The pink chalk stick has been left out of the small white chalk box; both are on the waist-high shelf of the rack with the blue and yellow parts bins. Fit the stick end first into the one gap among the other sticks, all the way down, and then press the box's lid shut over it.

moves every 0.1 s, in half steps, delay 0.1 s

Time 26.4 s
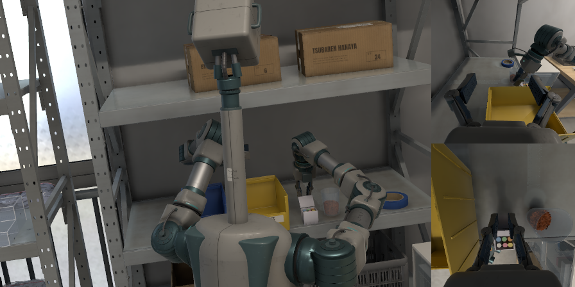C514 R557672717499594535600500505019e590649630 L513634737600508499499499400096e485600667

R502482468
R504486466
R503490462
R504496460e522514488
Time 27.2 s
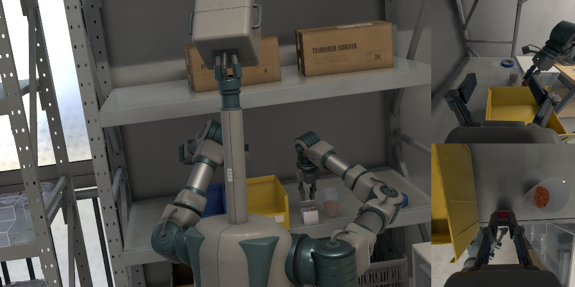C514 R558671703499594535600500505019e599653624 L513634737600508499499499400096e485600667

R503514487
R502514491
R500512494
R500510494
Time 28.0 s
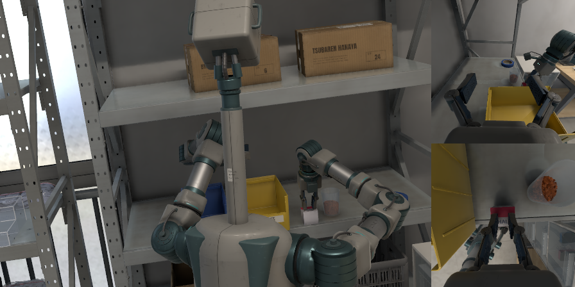C514 R558676701499594535600500505019e601656623 L513634737600508499499500400096e485600667

hold
R501486496
R501468489500500500531
R501446473
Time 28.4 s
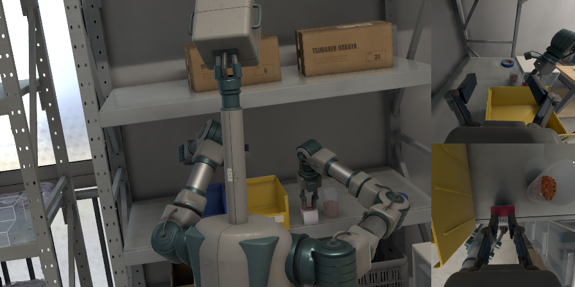C514 R558673701499594535600500505020e601655622 L513634737600508499499499400096e485600667

R505436455e516458483
R507440436e530448470
R507448422500500500540e539446457
R508458418504502501540e544466452
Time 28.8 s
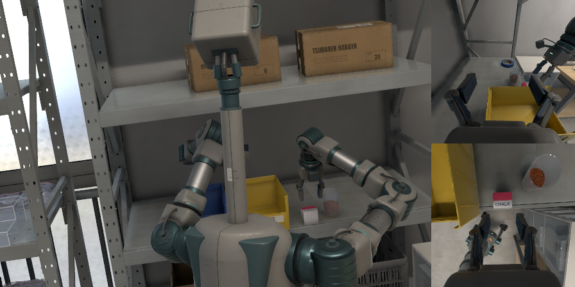C514 R559661688499593536600499505058e608645616 L513634737600508499499499400096e485600667

R507464422511504503538e540486455
R505474439511504503500e532496463
R504482458509502502500
R502490477
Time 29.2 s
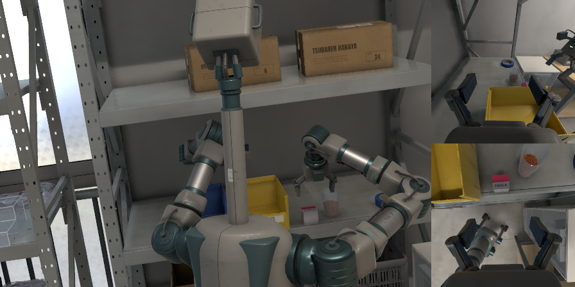C514 R560656675499590544600500502096e615642607 L513634737600508499499500400096e485600667

hold
R500498498500500500500
hold
hold
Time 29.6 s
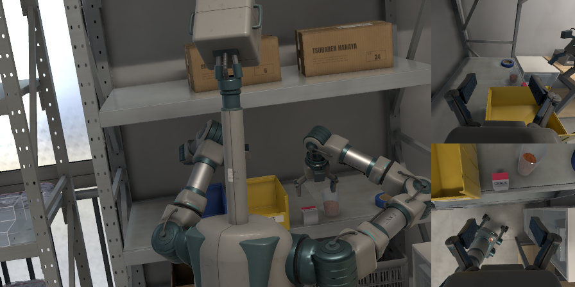C514 R560655675499590544600500502096e616642606 L513634737600508499499499400096e485600667

hold
hold
hold
hold
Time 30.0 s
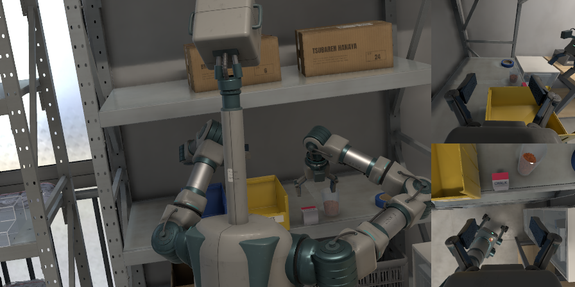C514 R560655675499590544600500502096e616642606 L513634737600508499499499400096e485600667

hold
hold
hold
hold
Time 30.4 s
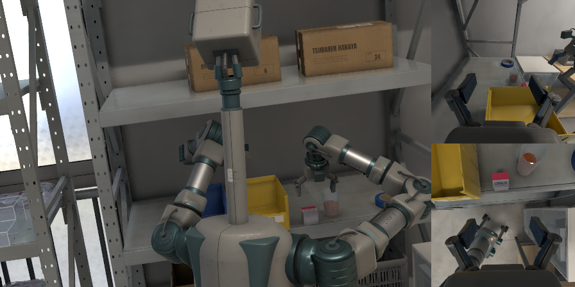C514 R560655675499590544600500502096e616642606 L513634737600508499499500400096e485600667

done
